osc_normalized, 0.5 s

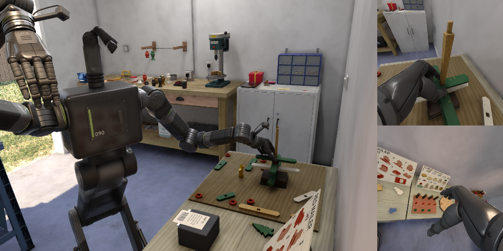R 439 -262 603, 0 0 -100, 100 0 0, 96, tips 15 -12 123, 21 106 124, 4 106 125, -13 107 122, -28 104 102. L 342 668 132, 53 32 -79, 50 -86 0, 13, tips 15 -27 124, 15 -65 125, 7 -45 64, -10 -42 56, -22 -41 51. Base. Camera 1117 -381 739, -77 55 -33, 60 80 -4

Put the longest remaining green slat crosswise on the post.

[0.001, 0.002, 0.000, 0.000, 0.000, 0.000, -1.00, 0.000, 0.000, 0.000, 0.000, 0.000, 0.000, 0.000, 0.000, 0.000, 0.000, 0.000, 0.000, 0.000, 0.000, 0.000, -0.006, -0.006, 0.032, 0.000, 0.000, 0.000, 0.61, 0.000, 0.053, 0.007, -0.001, -0.055, 0.008, 0.000, 0.000, 0.000, 0.000, 0.000, 0.000, 0.000, 0.000, 0.000, 0.000, 0.000, 0.000]
